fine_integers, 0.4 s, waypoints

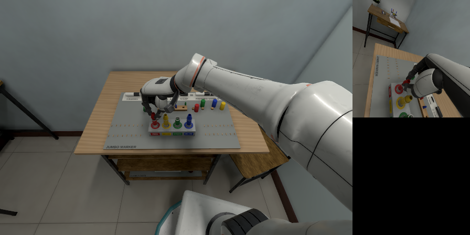R 397 371 953, 2 12 -99, 32 94 12, 0, tips 31 50 177, 31 83 180, 8 51 102, -13 47 96, -28 48 88. Camera 14 177 1435, 61 16 -77, 26 -97 0
39745,37097,95323,5092,30906,1972,0,3124,5008,17720,3116,8335,17998,818,5108,10246,-1296,4716,9600,-2776,4777,8786

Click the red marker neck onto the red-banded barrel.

39766,37038,94458,5147,30900,2128,0,3205,5959,17452,3021,7608,17799,837,5129,10295,-1328,4689,9518,-2596,4876,8797
